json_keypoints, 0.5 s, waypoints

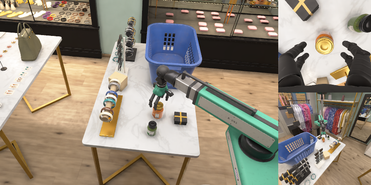R 501 -351 128, 0 0 -100, 60 80 0, 96, tips 18 -56 147, 18 56 147, -18 56 147, -18 -56 147. Camera 560 616 1135, 5 -72 -69, -99 -10 3
{"arm": {"points": [501.5, -351.4, 248.0, 466.4, -398.0, 128.1, 535.7, -304.8, 127.9], "thumb": [18.4, -56.3, 146.8], "index": [18.4, 55.9, 146.7], "middle": [-18.4, 55.9, 146.7], "ring": [-18.4, -56.0, 146.6]}}

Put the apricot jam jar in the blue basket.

{"arm": {"points": [501.4, -351.5, 186.0, 466.2, -398.2, 66.1, 535.5, -304.9, 65.9], "thumb": [18.4, -56.4, 146.8], "index": [18.4, 56.2, 146.6], "middle": [-18.4, 56.2, 146.6], "ring": [-18.4, -56.2, 146.6]}}
